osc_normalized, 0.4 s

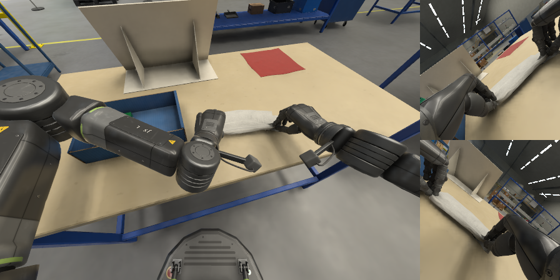R 518 -225 23, 47 16 -87, 82 29 50, 0, tips 15 41 124, 20 53 126, 4 51 125, -13 47 122, -27 49 109. L 501 -26 23, 49 -9 -87, -86 15 -50, 0, tips 16 -38 125, 22 -51 126, 4 -51 126, -12 -47 122, -27 -49 110. Base. Head 0 39. Camera 213 -2 373, 58 0 -82, 0 -100 0

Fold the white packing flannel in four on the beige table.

[-0.019, 0.000, -0.004, 0.006, -0.007, 0.006, 1.00, 0.000, -0.012, 0.007, 0.000, 0.009, 0.003, 0.000, 0.000, 0.000, 0.000, 0.000, 0.000, 0.000, 0.000, 0.000, -0.020, 0.000, -0.001, -0.001, -0.007, 0.000, 1.00, -0.004, 0.010, 0.006, -0.001, -0.007, 0.001, 0.000, 0.000, 0.000, 0.000, 0.000, 0.000, -0.003, -0.006, 0.000, 0.000, 0.000, 0.000, 0.000, 0.000]
